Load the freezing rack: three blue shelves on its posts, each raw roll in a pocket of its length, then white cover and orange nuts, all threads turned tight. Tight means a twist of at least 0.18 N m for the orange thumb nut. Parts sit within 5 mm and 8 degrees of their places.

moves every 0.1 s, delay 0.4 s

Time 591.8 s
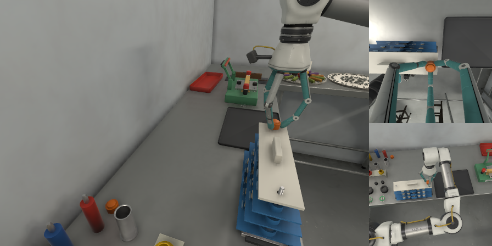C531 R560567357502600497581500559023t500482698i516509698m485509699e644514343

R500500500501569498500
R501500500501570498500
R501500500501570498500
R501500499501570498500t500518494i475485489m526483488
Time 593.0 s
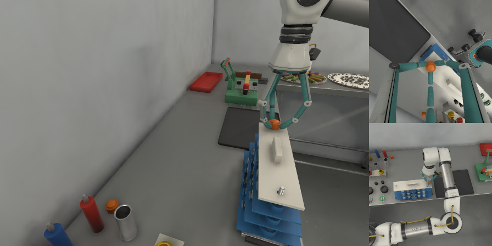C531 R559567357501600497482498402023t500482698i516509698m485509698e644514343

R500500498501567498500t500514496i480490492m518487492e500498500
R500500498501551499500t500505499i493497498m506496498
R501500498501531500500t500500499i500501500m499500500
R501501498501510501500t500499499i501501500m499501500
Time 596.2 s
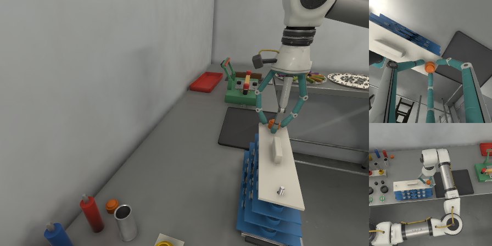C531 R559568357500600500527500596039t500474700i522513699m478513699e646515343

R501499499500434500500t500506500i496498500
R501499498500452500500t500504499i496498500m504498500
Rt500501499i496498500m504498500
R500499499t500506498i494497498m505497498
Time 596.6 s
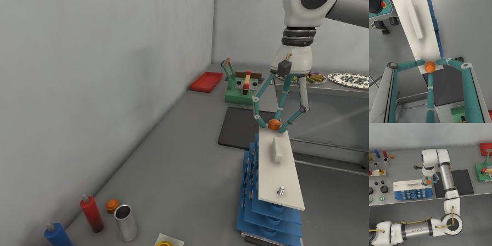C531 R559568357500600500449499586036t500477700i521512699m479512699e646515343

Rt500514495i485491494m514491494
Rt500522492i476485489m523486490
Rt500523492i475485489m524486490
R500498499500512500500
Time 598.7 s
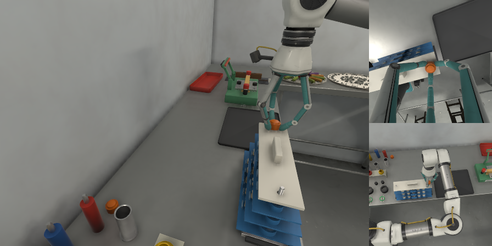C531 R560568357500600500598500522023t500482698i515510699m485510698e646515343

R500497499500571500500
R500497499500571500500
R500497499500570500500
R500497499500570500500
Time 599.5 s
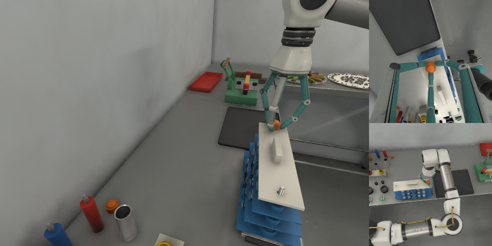C531 R560568357500600500526500403023t500483698i516510699m485510698e646515343

R500497499500571500500
R500497499500571500500
R500497499500560500500t500510497i487492496m511491496
R500497498500542500500t500501500i499500500m500500501
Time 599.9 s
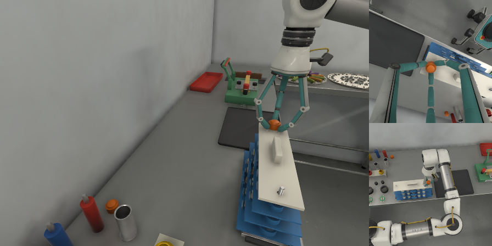C531 R560568357500600500448500415023t500483698i516509699m485510698e646515343

R500497498500520500500t500499500i500501500m499501500
R500497498501502500500t500499500i501501500m498501500
R500497498501482500500t500499499i501501499
R500498498500460500500t500499499i502502499m498501499
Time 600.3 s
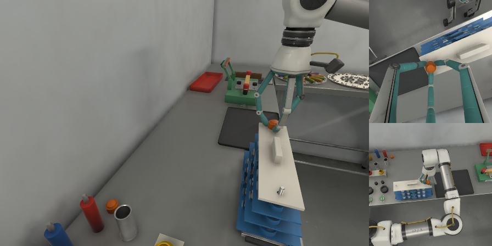C531 R560568357500600500403500477024t500482699i517509699m486510698e646515343

R501498498500443499500t500497500i502502500m497502500
R501499498500433499500t500498500
R501499498500430500500m498501500
R501499498500430500500t500499500i501501500m498500500
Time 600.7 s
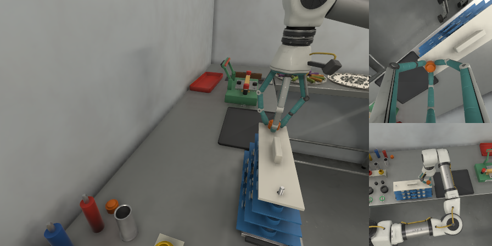C531 R559568357500600500401500489029t500479699i519510699m484511699e645515343

R501498499500430500500t500498501m497500501
R500498499500430500500
R500498499500429500500i501501501
R500499499500429500500
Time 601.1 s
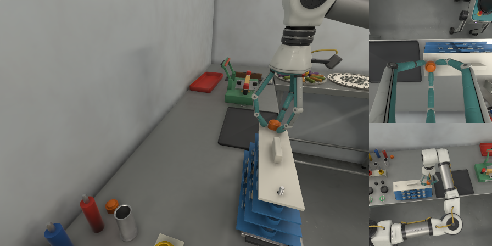C531 R560568357500600500431500428034t500477699i521512699m481513699e645515343

R501499498501429500500
R500498498501430500500
R500498498500430500500
R500498499500430500500
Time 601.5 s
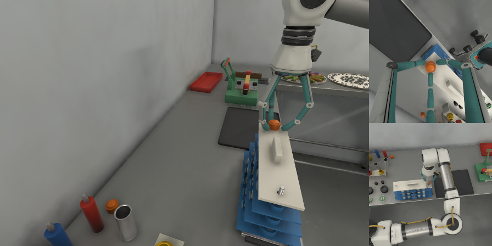C531 R560567357500600500504500400038t500475700i522512699m478513700e645515343

R501499499500430500500
R501499499500430500500
R501498498500429500500
R500498498500429500500
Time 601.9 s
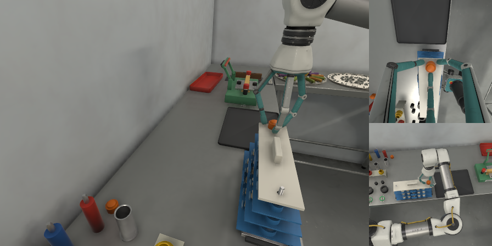C531 R560567357500600500575500434039t500475700i523513700m478513700e645515343

R500498498500429500500
R500499498500430500500
R500499499500430500500
R500499499500430500500
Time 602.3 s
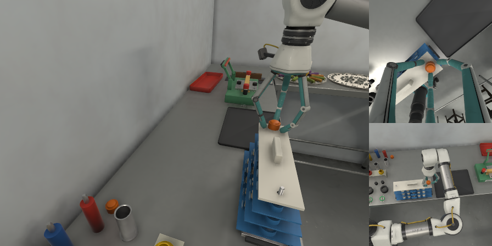C531 R560568357500600500600500509039t500475700i523513700m478513700e645515343

R501498499500430500500
R501498498500429500500
R501498498500429500500
R500498499500429500500
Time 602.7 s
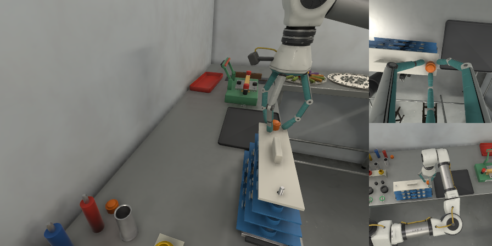C531 R560568357500600500562500579039t500475700i523513700m478513700e645515343

R500498499500430500500t500505500i495497500m504497500
R500499499500430500500
R500499498500442500500t500505500i495497500m505497500
R501499498500463500500t500502499i497498499m503499499
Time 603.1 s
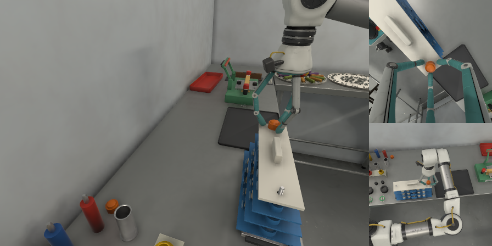C531 R560567357500600500485500599039t500475700i523513700m478513700e645515343

Rt500509497i489494496m511494496
Rt500517494i480488491m520488492
R500498499t500522493i473484488m527485489
Rm526485489
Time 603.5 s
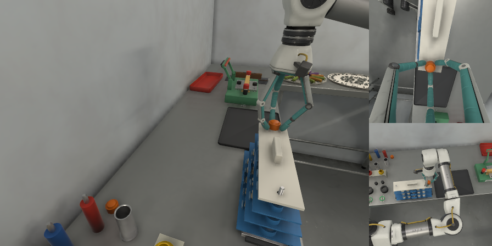C531 R560568357500600500420500560029t500479700i518510700m482510700e645515343

R500498499500504500500t500520493
R500498499500523500500
R500498499500545500500m524485489
R500497498500562500500
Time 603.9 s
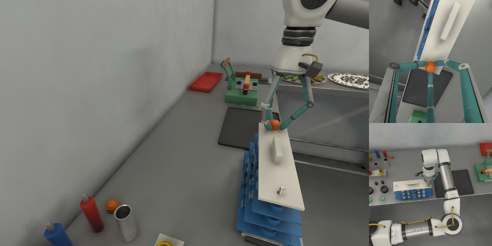C531 R560568357500600500412500547024t500482698i516509699m485509699e645515343

R500497498500568500500
R500498498500570500500
R500498499500570500500
R500497499501571500500
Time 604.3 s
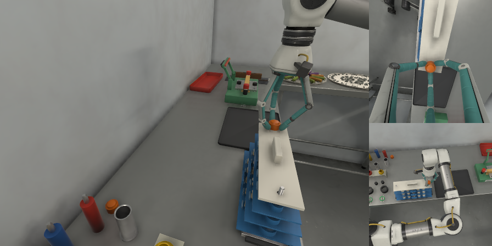C531 R560568357500600500430500571024t500482698i516509699m485509699e645515343

R500497499501571500500
R500497498501571500500
R500497499500571500500
R500497499500571500500
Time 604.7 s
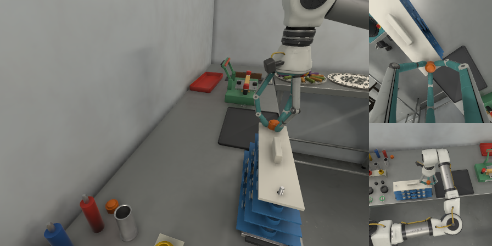C531 R560568357500600500502500600024t500482698i515509699m484509699e645516343

R500497499500571501500
R500497498500571500500
R500497498501571500500
R500497498500571500500
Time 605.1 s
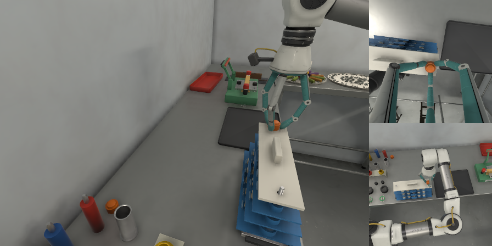C531 R560568357500600500574500567024t500482698i515509699m484509699e645516343

R500497499501571500500
R500497499500571501500
R500497499500571500500
R500497498500571500500t500519494i475483489m526485489
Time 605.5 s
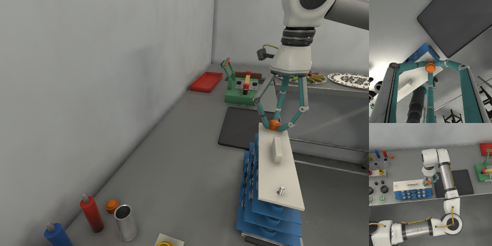C531 R560568357500600500600500492024t500482698i515510699m484509699e645516343

R500497498500571500500
R500497498501571500500
R500497499501571500500i473485488m524484489
R500497499500571500500
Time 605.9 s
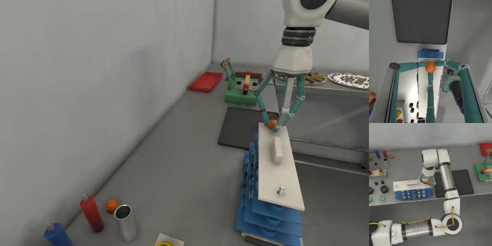C531 R560568357500600500563500422024t500482698i515510699m484510699e645516343

R500497499500571500500
R500497499500571500500
R500497499500571500500
R500497499500571500500
